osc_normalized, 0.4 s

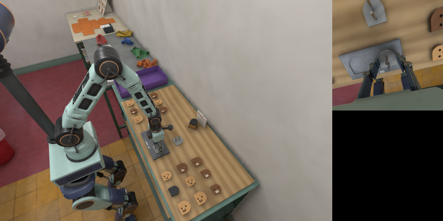R 400 -50 50, 0 0 -100, -1 -100 0, 58. Base. Camera 216 -612 995, 28 62 -73, 90 -44 -3

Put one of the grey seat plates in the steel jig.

[0.000, -0.001, -0.018, -0.014, -0.002, 0.014, 0.32, 0.000, 0.000, 0.000]
